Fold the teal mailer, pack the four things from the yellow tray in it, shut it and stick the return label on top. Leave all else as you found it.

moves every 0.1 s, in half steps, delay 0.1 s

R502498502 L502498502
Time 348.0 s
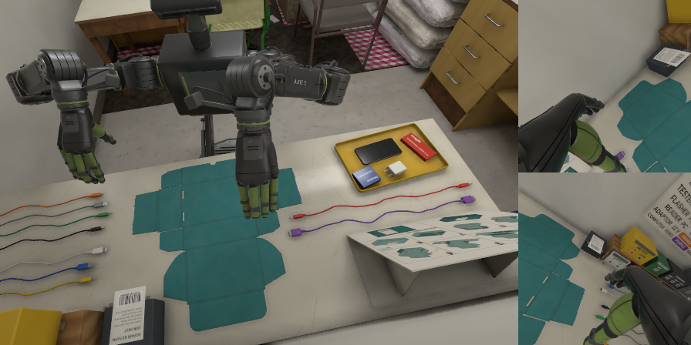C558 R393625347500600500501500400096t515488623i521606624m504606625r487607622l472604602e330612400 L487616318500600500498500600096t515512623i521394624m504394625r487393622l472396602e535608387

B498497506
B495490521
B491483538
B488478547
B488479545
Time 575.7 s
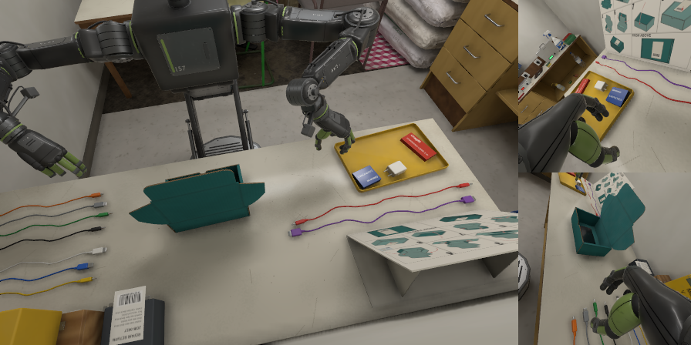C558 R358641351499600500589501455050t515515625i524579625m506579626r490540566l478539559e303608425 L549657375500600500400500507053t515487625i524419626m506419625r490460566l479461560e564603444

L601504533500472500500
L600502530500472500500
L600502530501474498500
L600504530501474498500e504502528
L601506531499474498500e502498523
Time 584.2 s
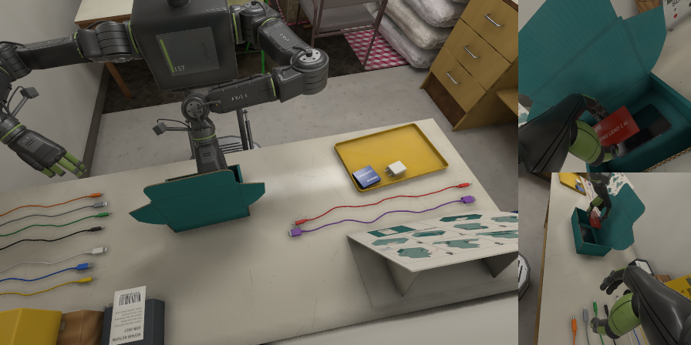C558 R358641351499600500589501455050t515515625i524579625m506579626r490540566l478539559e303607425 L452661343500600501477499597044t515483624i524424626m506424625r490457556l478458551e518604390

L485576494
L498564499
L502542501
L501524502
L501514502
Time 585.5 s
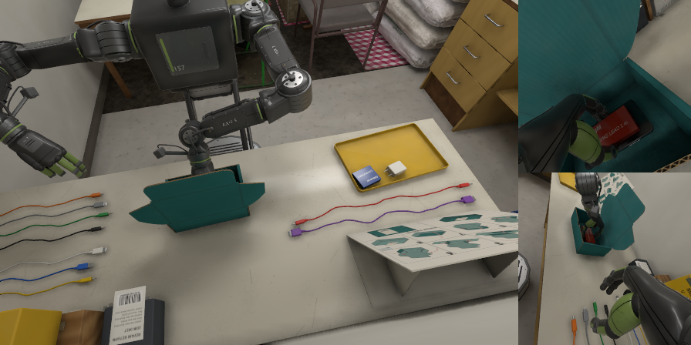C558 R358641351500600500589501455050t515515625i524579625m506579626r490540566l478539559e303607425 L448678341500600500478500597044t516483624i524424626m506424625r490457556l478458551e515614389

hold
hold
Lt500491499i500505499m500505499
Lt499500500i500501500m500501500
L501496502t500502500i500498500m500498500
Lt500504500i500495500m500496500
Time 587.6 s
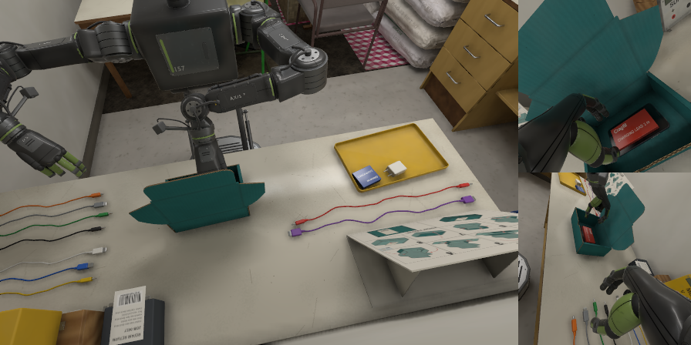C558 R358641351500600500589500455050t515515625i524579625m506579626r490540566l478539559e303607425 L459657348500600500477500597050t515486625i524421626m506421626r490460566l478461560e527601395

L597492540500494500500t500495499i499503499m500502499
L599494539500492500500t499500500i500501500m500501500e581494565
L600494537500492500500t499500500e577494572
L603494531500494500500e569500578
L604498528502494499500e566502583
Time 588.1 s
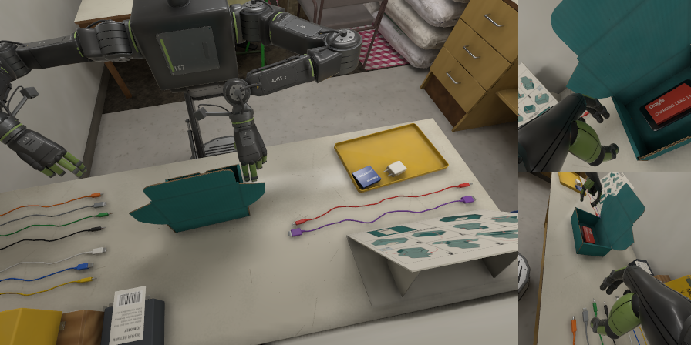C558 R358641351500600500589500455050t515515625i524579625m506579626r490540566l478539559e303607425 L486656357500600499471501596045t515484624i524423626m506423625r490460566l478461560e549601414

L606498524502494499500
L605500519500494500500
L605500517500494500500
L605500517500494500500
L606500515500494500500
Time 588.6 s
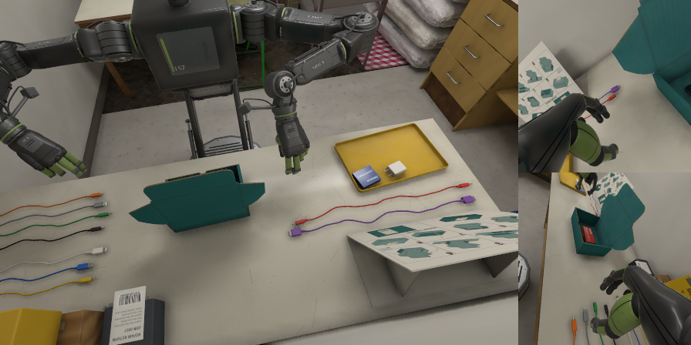C558 R358641351500600500589501455050t515515625i524579625m506579626r490540566l478539559e303607425 L515656362500600500466500594045t515484624i524423626m506423625r490460566l478461560e563604438

L606500514500494500500e521502581
L606500514
L604502515500496500500
L606502514500494500500
L607502512498494499500
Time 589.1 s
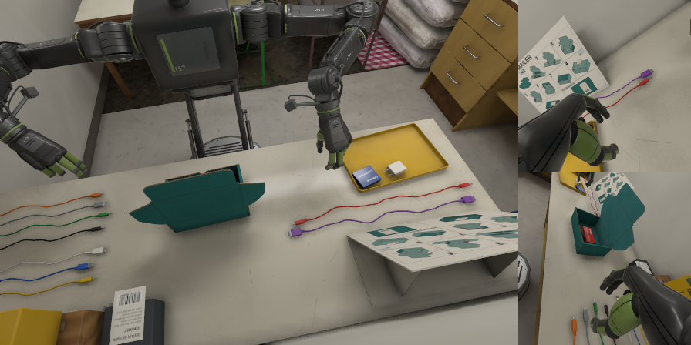C558 R358641351499600500589501455050t515515625i524579625m506579626r490540566l478539559e303608425 L544657365500600500461499592045t515484624i524423626m506423625r490460566l478461560e567606458

L605504511498494499500
L605506511
L604506509500496500500
L604506509501494498500
L606506509
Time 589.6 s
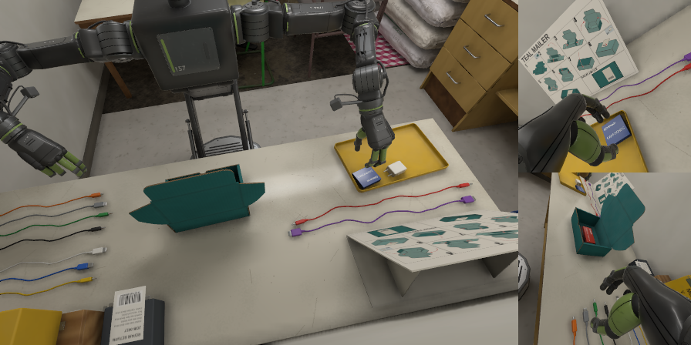C558 R358641351499600500589501455050t515515625i524579625m506579626r490540566l478539559e303608425 L574659368500600500457499590045t515484624i524423626m506423625r490460566l478461560e567608466

L604506507498496499500e501496498
L604508507498494499500e501494490
L605510505e498498479
L580508504e500502479
L537502502501498498500e497500489
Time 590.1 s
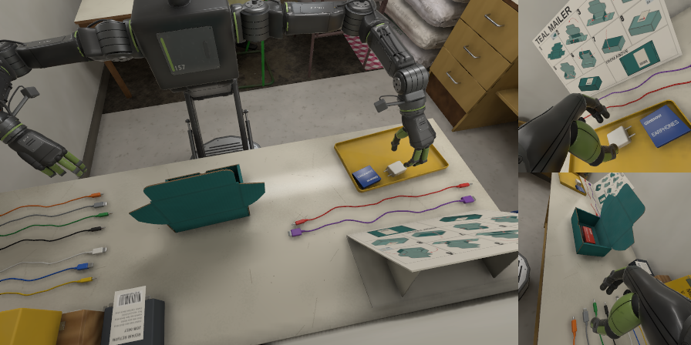C558 R358641351499600500589501455050t515515625i524579625m506579626r490540566l478539559e303607425 L601661369499600500454500589045t515484624i524423626m506423625r490460566l478461560e567607462

Le501498498
hold
hold
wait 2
L496498499
hold
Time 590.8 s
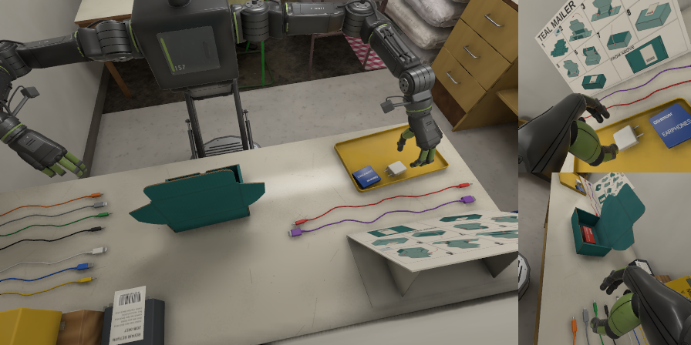C558 R358641351499600500589501455050t515515625i524579625m506579626r490540566l478539559e303607425 L602661369500600500454500589045t515484624i524423626m506423625r490460566l478461560e567607462

hold
hold
L495538505500508500500t500499500i500501500m500501500
L491574508500512500500
L496574507500508500500
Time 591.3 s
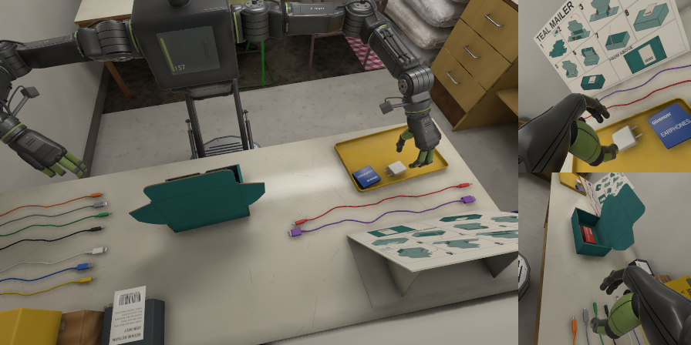C558 R358641351499600500589501455050t515515625i524579625m506579626r490540566l478539559e303607425 L601667369500600501457499590045t515483624i524423626m506423625r490460566l478461560e567608462

L499554502
L499536502
L498522499
L498510499
hold
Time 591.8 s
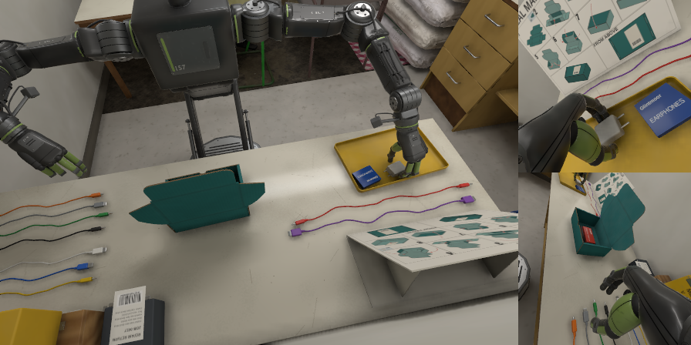C558 R358641351499600500589501455050t515515625i524579625m506579626r490540566l478539559e303607425 L600679369500600500459500591044t515483624i524423626m506424625r490460566l478461560e567610460

hold
Lt500495500i500506500m500505500
hold
Lt500495500i500507500m500505500
Lt500496500i500507500m500505500
Lt500498499i500503499m500502499
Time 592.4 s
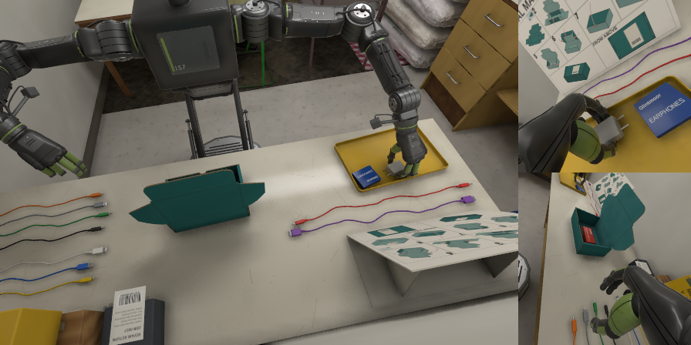C558 R358641351499600500589501455050t515515625i524579625m506579626r490540566l478539559e303607425 L600680369500600500459500591035t515479625i524429626m506428626r490460566l478461560e567610460

Lt501490498i499505498m500504498r500500499l500500498
L499498502t502483496i499507498m500506498r500500497l501500497
Lt502481496i499508498m500507498
Li499509498r500500497l501499497
Lm500508497r500500497
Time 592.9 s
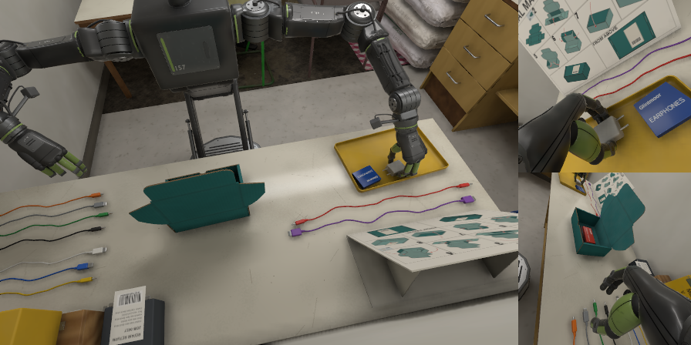C558 R358641351499600500589501455050t515515625i524579625m506579626r490540566l478539559e303607425 L601680370500600500459500591033t515478624i524430625m506430625r490460563l479461557e567610460

Ll500500498
Lr500500497l500500498
hold
L500494500r500499497l500499498
L500482500
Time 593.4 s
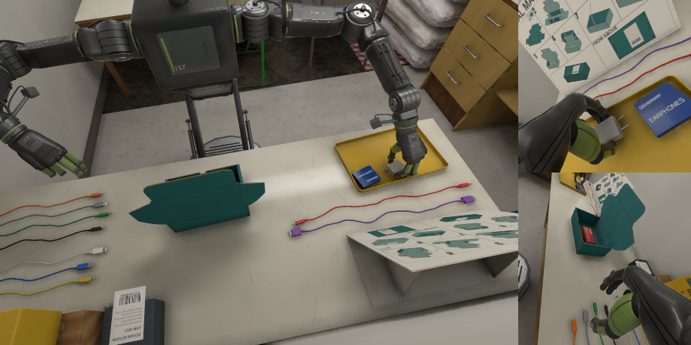C558 R358641351499600500589501455050t515515625i524579625m506579626r490540566l478539559e303607425 L601680370500600500459500591033t515478624i524430625m507430625r490460559l479460554e567610460

L496466501
L484446498500502500500r499499498l500499498
L468434495
L444438492500504500500
L423450493500506500500r500498499
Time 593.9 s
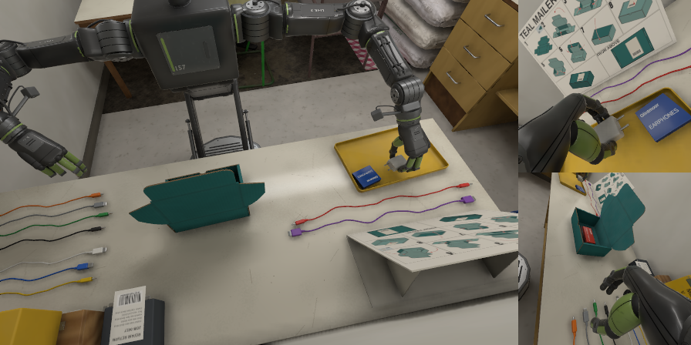C558 R358641351499600500589501455050t515515625i524579625m506579626r490540566l478539559e303607425 L596668369500600500460500592033t515478624i524430625m507430625r490458556l478458551e567608464

L407462492500506500500
L400468493499506502500
L398474492499506502500
L396478491500506500500
L394484491
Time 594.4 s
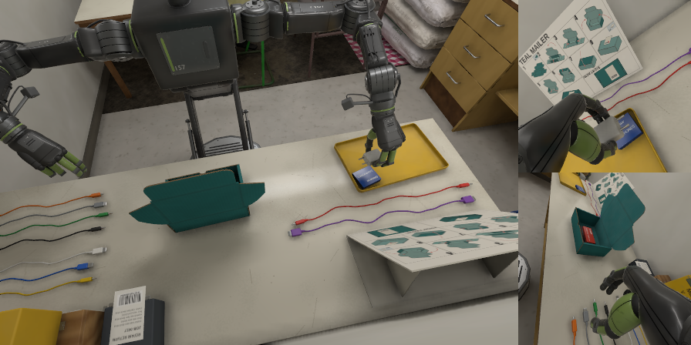C558 R358641351499600500589501455050t515515625i524579625m506579626r490540566l478539559e303607425 L570659367500600499465501594033t515478624i524430625m507430625r490457556l478458551e567608465

Re501500498 L396486491502504501500e499488473
L396490491501506502500
L395492489499506502500
L395498489502506501500
L396496487
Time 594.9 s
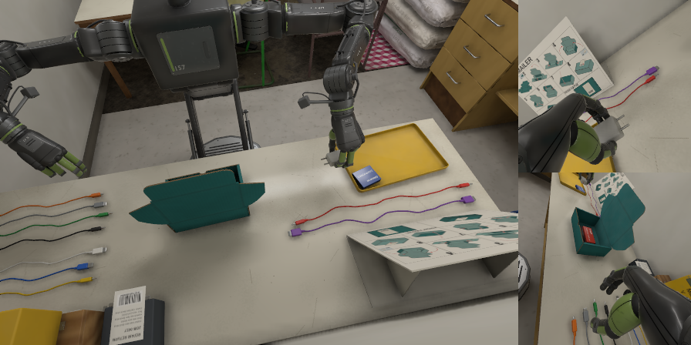C558 R358641351499600500589501455050t515515625i524579625m506579626r490540566l478539559e303607425 L540656364500600500470500595033t515478624i524430625m507430625r490457556l478458551e567605455

L396496487500504500500
L396498487500506500500e482486424
L396496485e477482419
L398496486499504502500e468486414
L397498483499504502500
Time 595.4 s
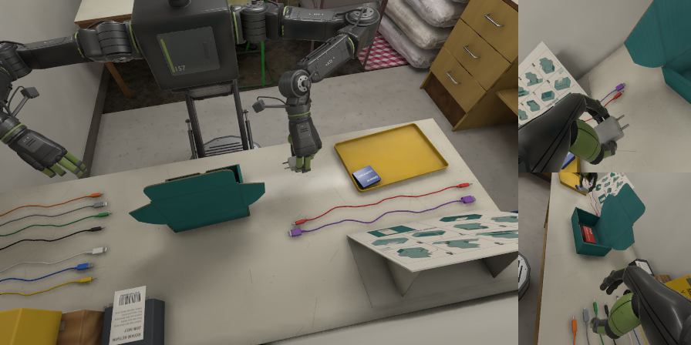C558 R358641351499600500589501455050t515515625i524579625m506579626r490540566l478539559e303607425 L512655360500600500473500596033t515478624i524430625m507430625r490457556l478458551e561602434

L397498483500504500500
L398498479500504500500
L399498475e440494412
L402500470500502500500e430490416
L404502466e423494420
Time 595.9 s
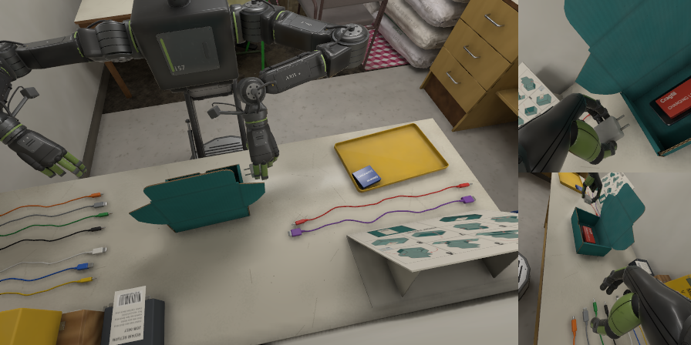C558 R358641351499600500589501455050t515515625i524579625m506579626r490540566l478539559e303607425 L483656354500600500476500597033t515478624i524430625m507430625r490457556l478458551e545600409

L408508466500502500500e421506428
L414518465e422512438
L435542471e438524455
L455562481e456534471
Re500500500 L477564492
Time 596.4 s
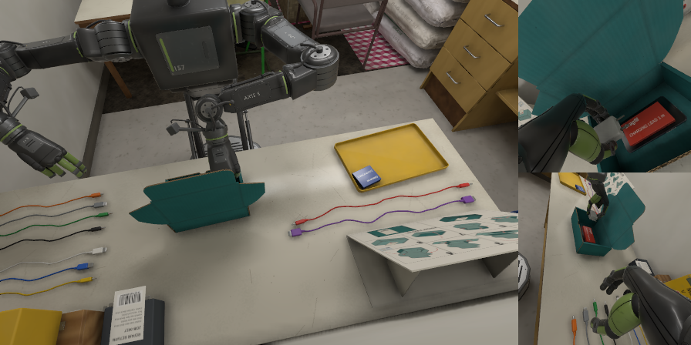C558 R357641351500600500589501455050t515515625i524579625m506579626r490540566l478539559e303608425 L461663345501600501477499597033t515478624i524430625m507430625r490457556l478458551e526605394

L492554498
L500534500
L501524502
hold
hold
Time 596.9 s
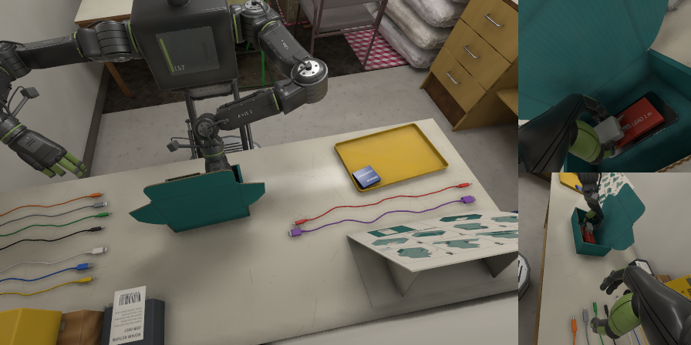C558 R358641351499600500589501455050t515515625i524579625m506579626r490540566l478539559e303607425 L458674344500600500477500597033t515478624i524430625m507430625r490457556l478458551e524610393

hold
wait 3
L505498504
hold
hold
hold
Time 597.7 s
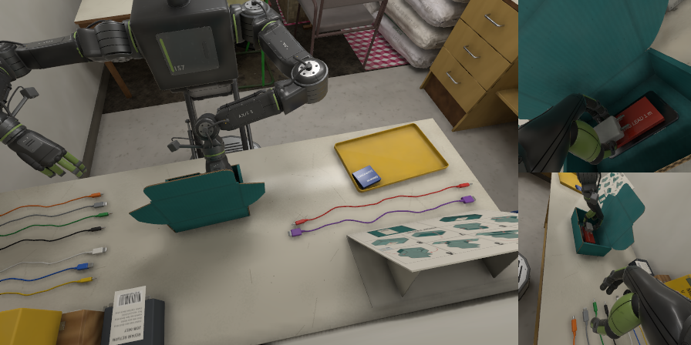C558 R358641351500600500589501455050t515515625i524579625m506579626r490540566l478539559e303607425 L459674344500600500477500597034t515479624i524430625m507430625r490457556l478458551e525610394

Lt501491498i499505499m500504499
Lt499500500i500501500m500501500
Lt500502500i500498500m500498500
Lt500504500i500495500m500496500
Lm500495500
Lm500497500
Li500498500m500498500r500501502l500501501
Lr500502506l501502505
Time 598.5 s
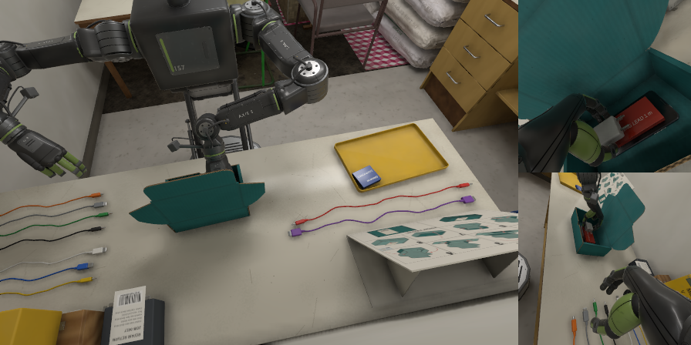C558 R358641351499600500589501455050t515515625i524579625m506579626r490540566l478539559e303607425 L459674344500600500477500597043t515483624i524425625m507425625r490457556l478459551e525610394

Lr500502504l500501504
Lr500502506l500501503
Lr500501505l500500502
L501496502r500501505
L503476503r500500502
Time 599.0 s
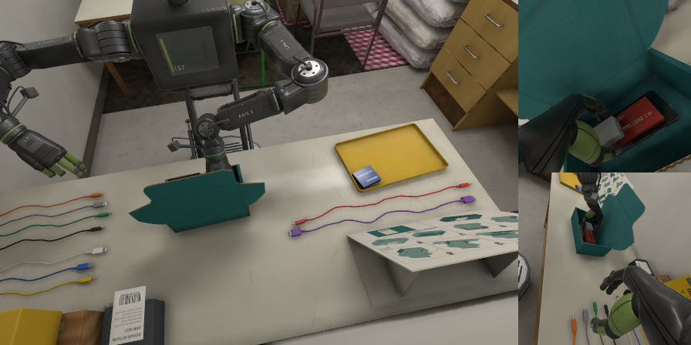C558 R358641351499600500589501455050t515515625i524579625m506579626r490540566l478539559e303607425 L459674344500600500477500597043t515483624i524424625m507424625r490460565l478460556e525610394

L505442504r500500501l500500502
L519424514t500512500i500488500m500488500
L539426530m500487500
L563444541l501500501
L581470544500496500500l501500501e572478556
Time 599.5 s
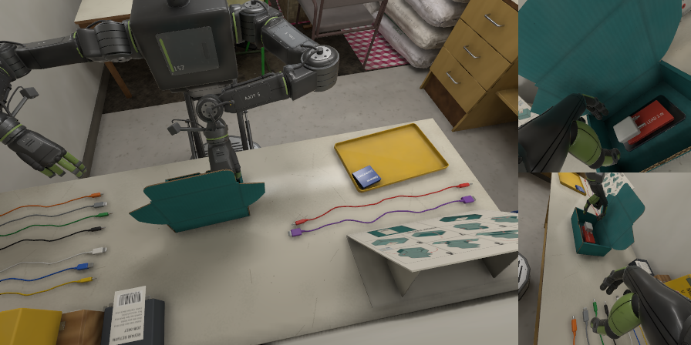C558 R358641351500600500589500455050t515515625i524579625m506579626r490540566l478539559e303607425 L467658349500600500477500597066t515494624i524413626m507412625r490460566l478460558e534602400

L590486542500494500500
L592492541500494500500l500501501
L596494536500492500500
L599498526502492501500
L599498518502492501500e552500579
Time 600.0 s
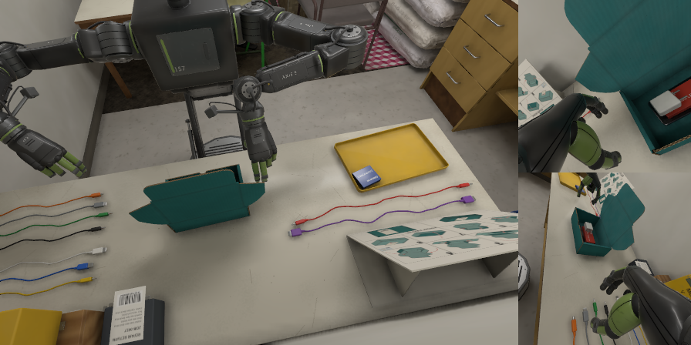C558 R358641351500600500589501455050t515515625i524579625m506579626r490540566l478539559e303608425 L493656358500600500471500596068t515495624i524412625m507411625r490460566l479461559e553602420

L600500514500494500500e545498582
L601500510500494500500
L604500509500494500500
L604500509500494500500
L602502506501494498500
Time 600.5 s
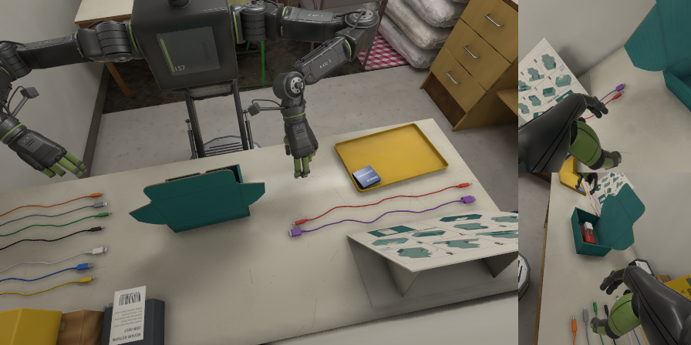C558 R358641351500600500589501455050t515515625i524579625m506579626r490540566l478539559e303607425 L521656361499600500465500594068t515495624i524412625m507411625r490460566l479461559e564604441

L600504506501494498500
L600504506500494500500
L602504506498494499500
L600506506498494499500
L600508506
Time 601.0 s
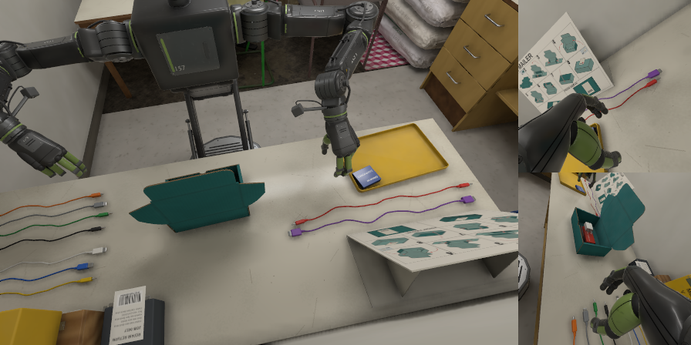C558 R358641351499600500589501455050t515515625i524579625m506579626r490540566l478539559e303607425 L549658362500600500460500592068t515495624i524412625m507411625r490460566l479461559e567606456

L600510506500496500500e501500527
L600510506500494500500e498498520
L598510505e501500513
L576510505498496499500
L537504502
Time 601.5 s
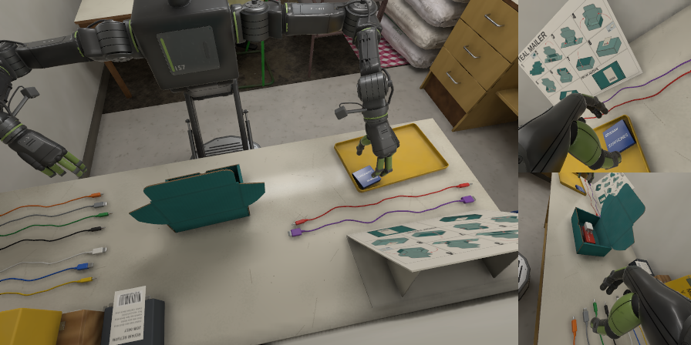C558 R358641351499600500589501455050t515515625i524579625m506579626r490540566l478539559e303607425 L574661363499600500457500590068t515495624i524412625m507411625r490460566l479461559e567607461

hold
hold
hold
hold
hold
L496498501
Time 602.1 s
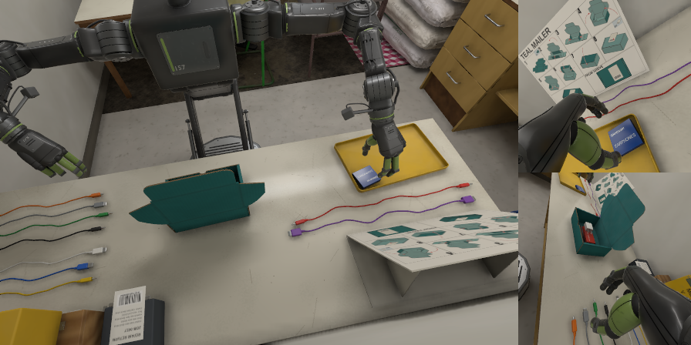C558 R358641351499600500589501455050t515515625i524579625m506579626r490540566l478539559e303607425 L575661362500600500457500590068t515495624i524412625m507411625r490460566l479461559e567607461

hold
hold
hold
L509538507t500502500i500498500m500498500
L518574511
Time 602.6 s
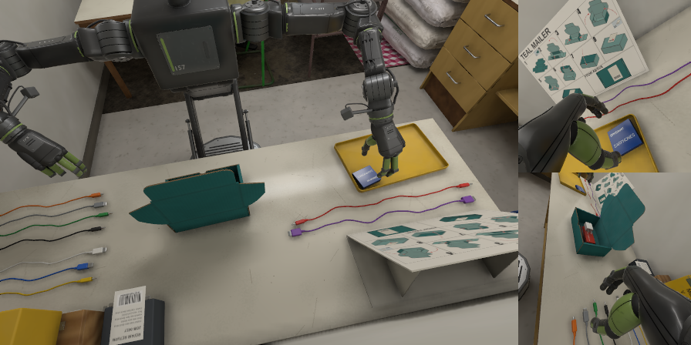C558 R358641351499600500589501455050t515515625i524579625m506579626r490540566l478539559e303607425 L575662362500600499457501590068t515495624i524412625m507411625r490460566l479461559e567607461

L514576510
L505558505
L499534504
L498514506
L496504507
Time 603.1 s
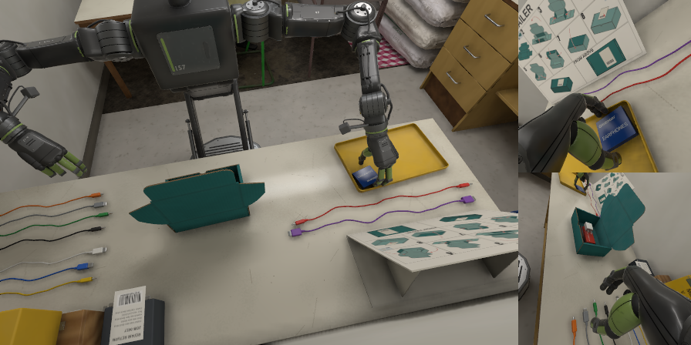C558 R358641351499600500589501455050t515515625i524579625m506579626r490540566l478539559e303607425 L577678364500600500457500590071t515497624i524411625m507410625r490460566l479461559e567610460

L495504509
L496506507
L498506506t500494500i500505500m500505500
hold
Lt500494500m500505500
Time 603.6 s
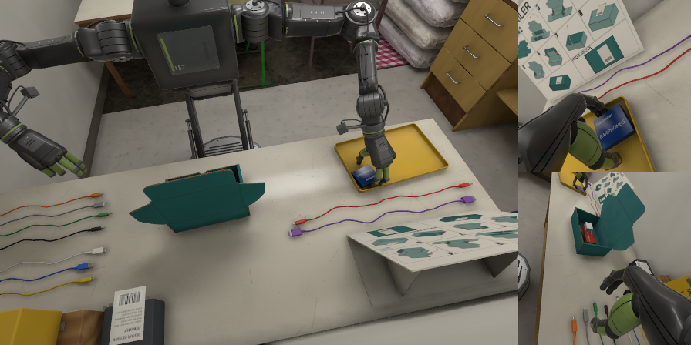C558 R358641351499600500589501455050t515515625i524579625m506579626r490540566l478539559e303607425 L577680366500600500457500590067t515494624i524412625m507412625r490460566l479461559e567610461

L498498499t500495500i500505500m500505500
Lt500495500i500505500m500505500
L500498500i500505500m500505500
Lt500499500i499500500m499500500
L500496500t501492500i499503500m499502500r500500499l500500499
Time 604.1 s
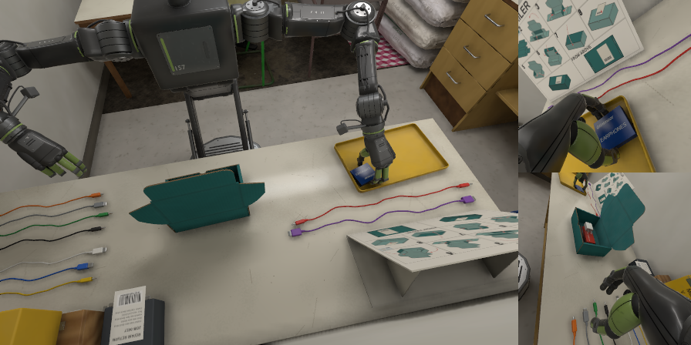C558 R358641351499600500589501455050t515515625i524579625m506579626r490540566l478539559e303607425 L577680366500600500457500590057t515490624i524418626m507418625r490460566l479461559e567610461

L499484502t501485499i499506500m500505499r500500497l501500497
L496466501t501481498i499509499m500508498
L486446498500502500500t501483498r500500497l501499497
L473432494t501483498i500511499m500510499r500500497l501499497
L450434494500504500500i500510499m500509499
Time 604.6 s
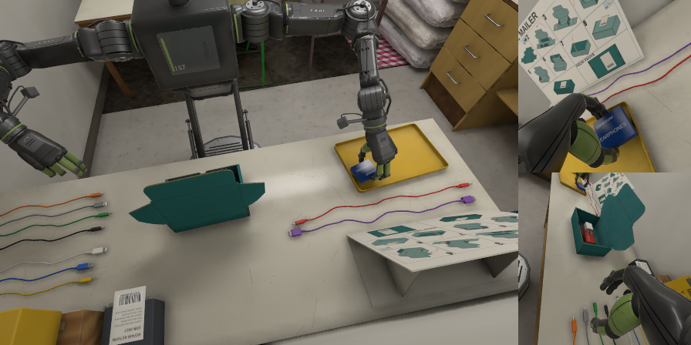C558 R358641351499600500589501455050t515515625i524579625m506579626r490540566l478539559e303607425 L573670365500600500457500590054t515488624i524418625m506418625r490460562l479460555e567609463

L429444494500508500500t501482498r500500497l500500498
L412456496502508501500r500500497l500500498
Re501500498 L404464496502508501500e500488479
L400470494500508500500e499488473
L398476494500508500500r500499498l500499499e497486466
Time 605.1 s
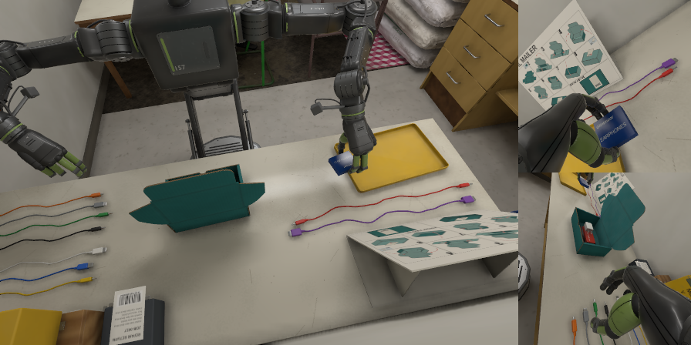C558 R358641351499600500589501455050t515515625i524579625m506579626r490540566l478539559e303607425 L550658364500600500464500593054t515488624i524418625m507419625r490460558l479460553e567606459

L396486493500508500500e496490455
L396492491500508500500
L396496491502508501500r499499499l500499499
L397494489502508501500
L398496488500506500500
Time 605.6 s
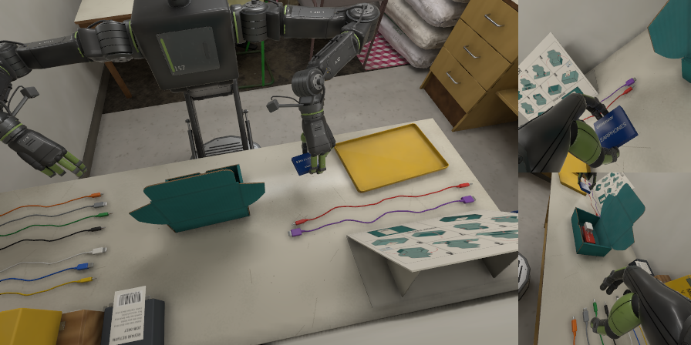C558 R358641351499600500589501455050t515515625i524579625m506579626r490540566l478539559e303607425 L521656361500600500471500596054t515488624i524418625m507419625r490459556l478459551e564604443

L396496485499506502500r500498499e472488417
L397496483499506502500e462486412
L399496484500506500500e453484410
L399500484
L400498480
